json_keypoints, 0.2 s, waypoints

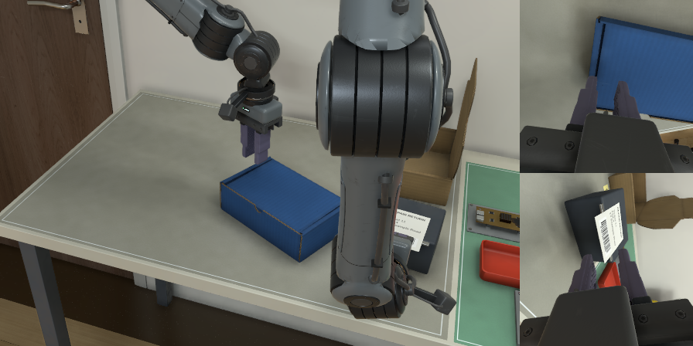R 206 -234 906, 73 55 -40, 32 25 91, 30. L 133 110 918, 2 1 -100, 26 -97 0, 24. Base. Camera -357 -735 1540, 42 71 -57, 87 -49 3
{"right": {"points": [118.6, -300.2, 954.2, 197.8, -239.9, 882.6, 213.9, -227.5, 928.6]}, "left": {"points": [131.0, 109.0, 1037.7, 138.8, 88.6, 917.7, 127.3, 131.0, 917.8]}, "base": [0.0, 0.0, 0.000]}

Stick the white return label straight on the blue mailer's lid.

{"right": {"points": [120.0, -297.9, 951.3, 199.6, -237.8, 880.1, 215.7, -225.6, 926.1]}, "left": {"points": [130.9, 108.7, 1037.7, 138.6, 88.3, 917.6, 127.2, 130.7, 917.7]}}
